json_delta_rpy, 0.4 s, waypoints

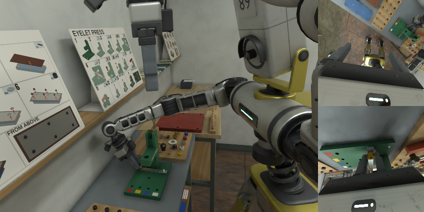R 479 -230 872, -49 6 -87, -14 -99 1, 23. L 376 147 1347, 0 0 -100, 0 -100 0, 110. Base. Camera 369 530 1429, -1 -94 -35, -100 4 -8

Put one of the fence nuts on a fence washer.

{"right": {"position": {"x": 0.1, "y": -1.1, "z": -1.1}, "rotation": {"roll": 0.1, "pitch": 0.1, "yaw": -21.0}, "grip": 0.00}, "left": {"position": {"x": 0.7, "y": -0.2, "z": 0.4}}}
